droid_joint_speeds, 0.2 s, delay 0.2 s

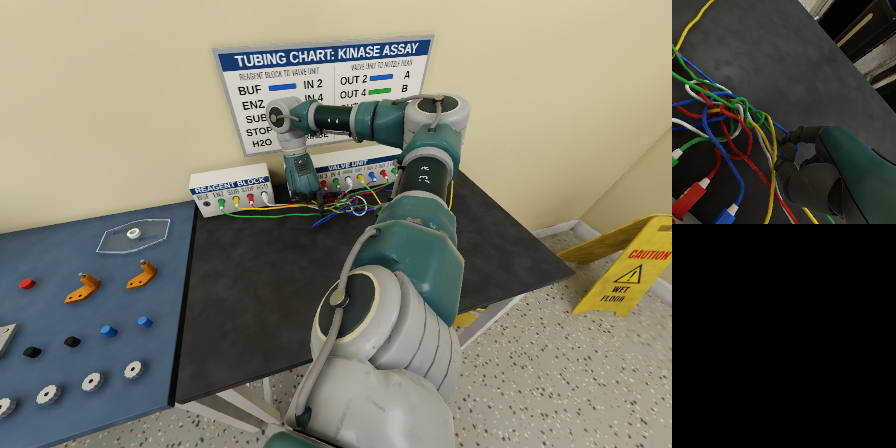R joints 48 99 -56 88 -73 98 36, 314 -565 68, 22 -22 -95, -67 68 -31, 0, tips 33 78 95, 29 110 122, 6 40 64, -10 38 58, -22 38 54. Torso joints 645. Base. Head -72 46. Camera 76 -83 517, 21 -66 -72, -95 -31 0

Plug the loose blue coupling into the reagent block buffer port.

[-0.05, 0.08, -0.11, 0.20, 0.06, -0.19, 0.09, 1.00, 0.000, 0.000, 0.000, 0.000, 0.000, 0.000, 0.000, 0.000, 0.000, 0.000, 0.000, 0.000, 0.000, 0.000, 0.000, 0.000, 0.000, 0.000, 0.00, 0.00, 0.00]
